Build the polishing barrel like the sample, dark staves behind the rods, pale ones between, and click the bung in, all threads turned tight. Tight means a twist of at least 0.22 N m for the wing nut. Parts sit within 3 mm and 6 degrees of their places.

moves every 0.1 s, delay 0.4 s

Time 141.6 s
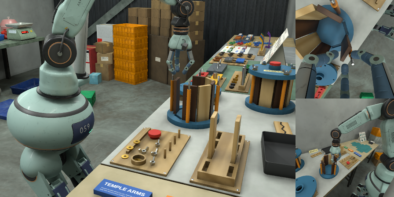C519 R534573554500600501412499548033t500475646i520512646m479512647e462466531

R511501445499551500500
R511501445499551500500
R511501446498550500500
R512500446498551500500
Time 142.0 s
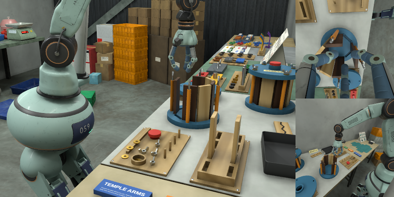C519 R537570537499600501449499586033t500475646i521512646m479512647e461466526

R511500447499550500500
R511501446499550500500
R511501445499551500500
R511501445498551500500
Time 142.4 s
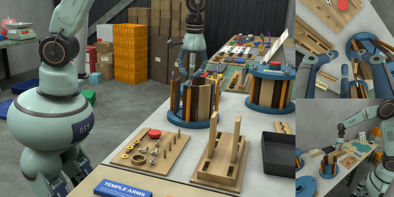C519 R542570510500600501532499595033t500475646i521512646m479512647e466469518

R511501447498550500500
R511501449499548500500
R509501456499541500500
R507502464499534500500
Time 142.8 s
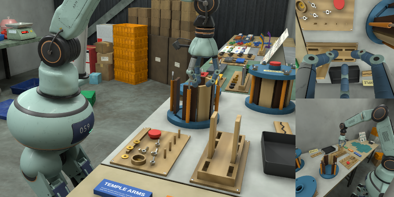C519 R547570486500600501588500547033t500475646i521512646m479512647e472475509

R505508474499524500500
R503516484499515500500
R501519492499508499500
R500516498
